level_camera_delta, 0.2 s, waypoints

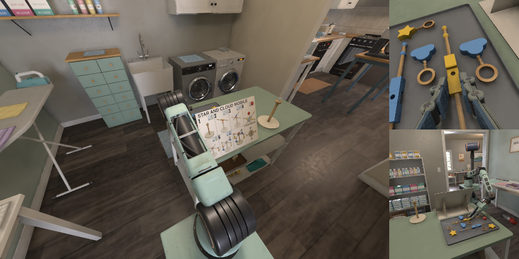R 35 650 754, 70 62 36, 46 0 -89, 21. Base. Head -27 44. Camera 1501, 0 70 72, 100 0 0

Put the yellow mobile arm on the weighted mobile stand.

R502480501500500500487 B500500500
